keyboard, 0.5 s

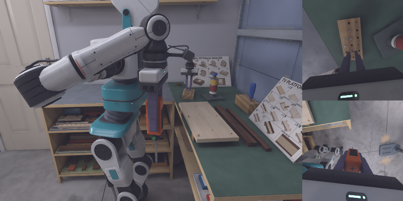R 8 260 487, 0 100 0, -26 0 -96, 42. L 293 470 1450, 0 100 0, 97 0 -22, 18. Base. Camera 542, -1 36 93, 100 2 0

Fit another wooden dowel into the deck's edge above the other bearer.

R> x10 L> f23
